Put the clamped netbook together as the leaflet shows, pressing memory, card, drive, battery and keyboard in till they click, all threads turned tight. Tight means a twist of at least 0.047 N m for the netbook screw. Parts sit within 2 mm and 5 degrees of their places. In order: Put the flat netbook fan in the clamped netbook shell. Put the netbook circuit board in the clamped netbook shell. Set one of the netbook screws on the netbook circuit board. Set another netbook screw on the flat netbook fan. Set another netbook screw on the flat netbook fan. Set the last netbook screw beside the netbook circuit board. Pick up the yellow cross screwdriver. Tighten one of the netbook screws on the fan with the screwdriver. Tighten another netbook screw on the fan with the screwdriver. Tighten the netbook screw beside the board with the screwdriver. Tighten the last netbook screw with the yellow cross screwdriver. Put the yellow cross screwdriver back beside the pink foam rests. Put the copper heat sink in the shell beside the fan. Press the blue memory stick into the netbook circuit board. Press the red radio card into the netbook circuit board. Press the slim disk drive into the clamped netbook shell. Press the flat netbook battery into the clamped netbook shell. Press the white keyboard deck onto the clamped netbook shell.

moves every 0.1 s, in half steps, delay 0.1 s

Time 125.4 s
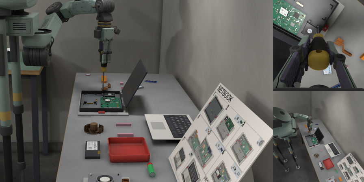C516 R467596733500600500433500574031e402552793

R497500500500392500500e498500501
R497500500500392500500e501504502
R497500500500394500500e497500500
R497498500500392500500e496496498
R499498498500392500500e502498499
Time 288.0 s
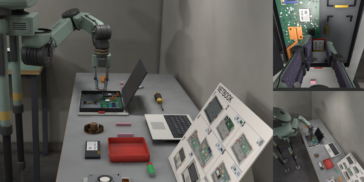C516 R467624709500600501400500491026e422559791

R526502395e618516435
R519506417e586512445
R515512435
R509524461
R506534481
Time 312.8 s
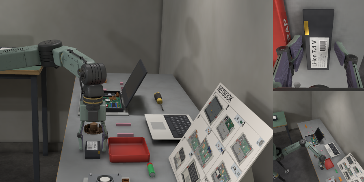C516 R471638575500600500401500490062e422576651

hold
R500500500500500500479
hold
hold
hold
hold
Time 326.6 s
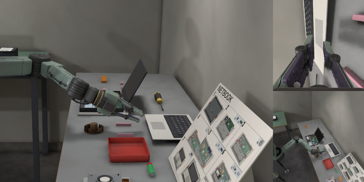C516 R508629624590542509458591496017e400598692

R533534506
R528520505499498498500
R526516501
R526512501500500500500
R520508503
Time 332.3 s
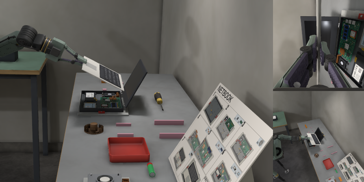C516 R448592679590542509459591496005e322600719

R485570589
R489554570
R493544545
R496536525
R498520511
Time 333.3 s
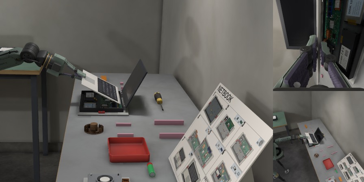C516 R445611701590542509458591496005e305615712

R500528500
R496534498
R490530497
R486534498
R487540499
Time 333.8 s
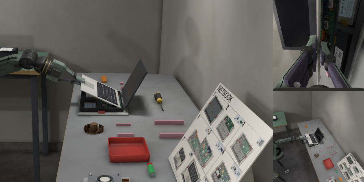C516 R443618701591540510460592496005e303620709

R489540498498502504500
R490542500
R492538499
R494534499
R494530499
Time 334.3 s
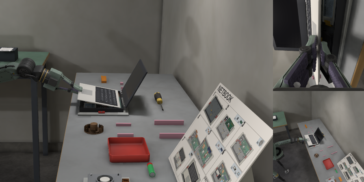C516 R441628701591540509460591496006e298627704

R497526500
R499522498
R500518500
hold
hold
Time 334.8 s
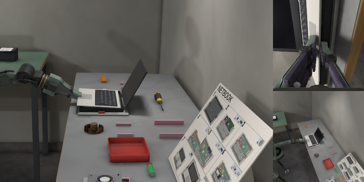C516 R440634701591541509459591496007e297630702

hold
R500500500500500503511
R500496500
R503492500
hold
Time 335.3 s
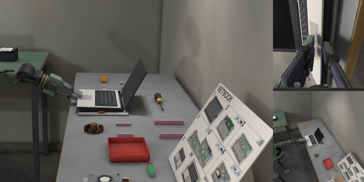C516 R440634701590542509459591496018e297629702

R501496502
hold
R500498500
hold
R500500500500500503500
R502500499499500513500
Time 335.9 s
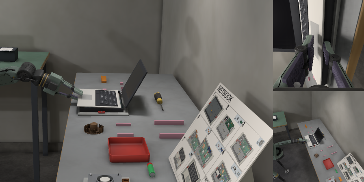C516 R440633701590542509458591496018e297629703

R503500500499500523500
R506498501497500530500
R506496501496500532500
R506496501496500532500
R506498501498500531500
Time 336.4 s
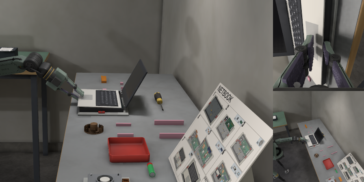C516 R441633701578562507438578494018e305615712

R506498501498500531500
R504498499496500532500
R506498501498500531500
R506500501498500528500
R504498499497500524500
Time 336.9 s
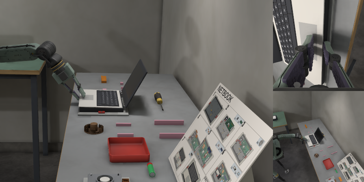C516 R443632701557582505418557492018e320598719

R503496500497500520500
R503482500498500511500e523468505
R506470501501500504500
R514474502501500509500
R524486503499500516500
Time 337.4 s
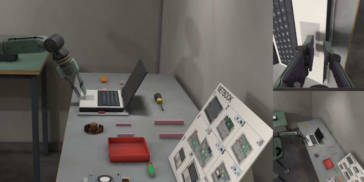C516 R444628701546589504412546491018e329589721

R535500504497500524500
R542504504497500530500
R548506502497500534500
R550506504497500534500e609468476
R548504505498500531500e602474471
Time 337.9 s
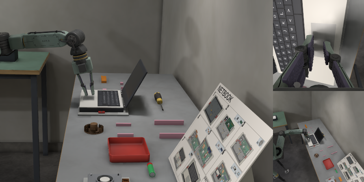C516 R455628702522598501403522491018e350581719

R542504504498500528500e594480467
R534504503499500523500
R526502501499500516500
R513500501500500507500
R503500500
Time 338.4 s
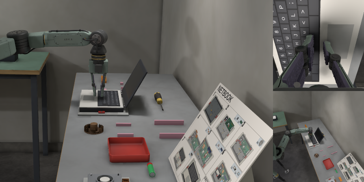C516 R464629703500600499400500491018e373577711

hold
hold
hold
R500504500
R500508500
R501512502
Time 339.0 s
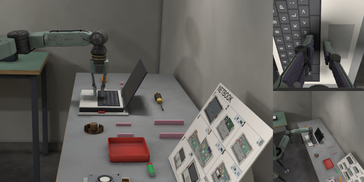C516 R464629703501600500400500491018e374577711

R501512502
R500510500
R499510498
R500508500
R500512500
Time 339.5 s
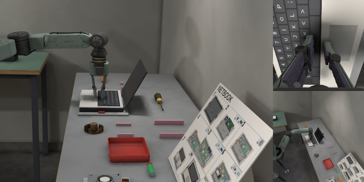C516 R464631703501600500400501491018e374578711

R500516500
R500518500
R500522500
R500526500
R500530500
R500532500500500503500
R500536500
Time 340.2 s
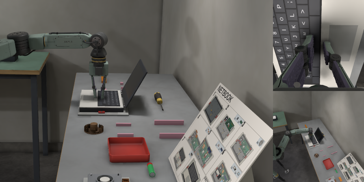C516 R464632703501600500400501491018e374579711

R500540500
R500544500
R500546500
R504506502500500500500
R503506500500500503500
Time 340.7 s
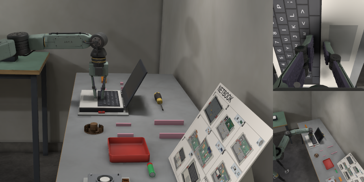C516 R464632703501600500400501490018e374579711

hold
R499506498500500500500
hold
hold
R499502498498500501540
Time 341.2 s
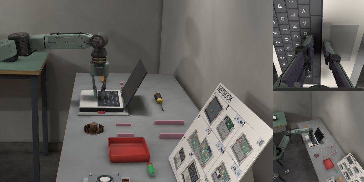C516 R464632703501600500400501490018e374579711

R498480497498500501540
R496452498500500500540
R492428499500500500537e497458495
R487424499
R479422498
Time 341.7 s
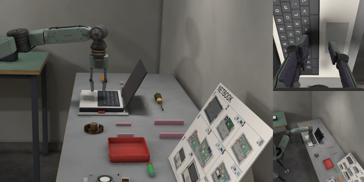C516 R463621703500600500400500490044e374575710

R472428498
R472436498
R478452496e484472499
R487478499
R496492501
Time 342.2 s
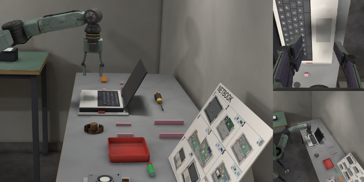C516 R457605702500600500400500490060e370566710

hold
hold
hold
hold
hold
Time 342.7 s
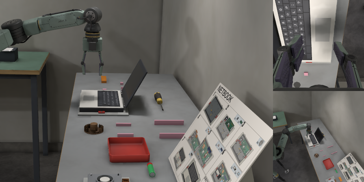C516 R457604702500600500400500490060e369565710

hold
hold
hold
hold
hold
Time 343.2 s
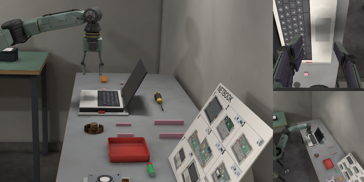C516 R457605702500600500400500490060e369565710

done
